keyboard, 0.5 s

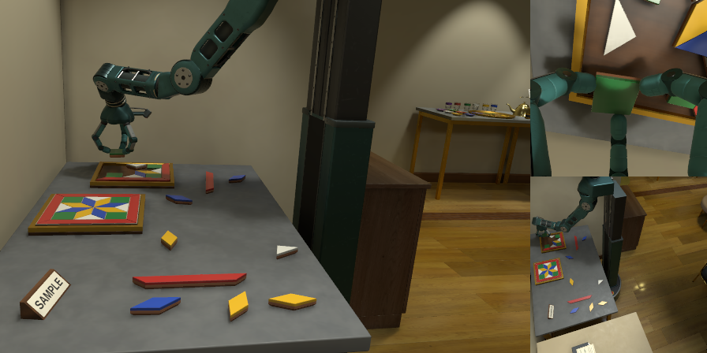R -431 353 1443, 1 100 0, -5 0 -100, 47, tips 0 -33 143, 28 16 139, -27 15 139. Base. Camera 419, 2 27 96, 100 -7 0

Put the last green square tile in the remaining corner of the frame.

> f29 x15 index 0 -1 1
